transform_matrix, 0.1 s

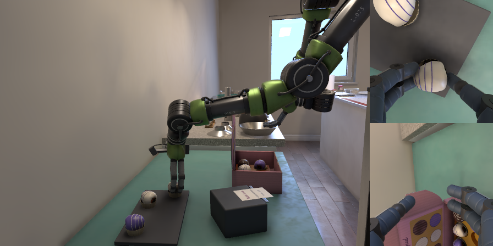R 309 -196 196, 78 -25 -57, -58 4 -81, 44, tips 0 -31 146, 12 29 147, -12 30 147. L 653 123 43, 6 12 -99, 23 -97 -11, 35, tips 0 26 145, 12 -25 146, -12 -27 147. Base. Camera 567 939 394, 6 -98 -18, -100 -5 -4
right matrix: -0.222 -0.582 0.782 0.309 -0.969 0.038 -0.246 -0.196 0.113 -0.812 -0.572 0.196; gripper: 0.044; thumb: 0.000 -0.031 0.146; index: 0.012 0.029 0.147; middle: -0.012 0.030 0.147
left matrix: 0.973 0.225 0.060 0.653 0.217 -0.969 0.123 0.123 0.086 -0.107 -0.991 0.043; gripper: 0.035; thumb: 0.000 0.026 0.145; index: 0.012 -0.025 0.146; middle: -0.012 -0.027 0.147
base: 0.000 0.000 0.000

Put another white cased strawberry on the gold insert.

right matrix: -0.221 -0.582 0.782 0.309 -0.969 0.038 -0.246 -0.196 0.113 -0.812 -0.572 0.196; thumb: 0.000 -0.032 0.146; index: 0.012 0.030 0.146
left matrix: 0.973 0.225 0.060 0.652 0.217 -0.968 0.123 0.123 0.086 -0.107 -0.991 0.059; gripper: 0.020; thumb: 0.000 0.021 0.144; index: 0.012 -0.021 0.146; middle: -0.012 -0.021 0.146
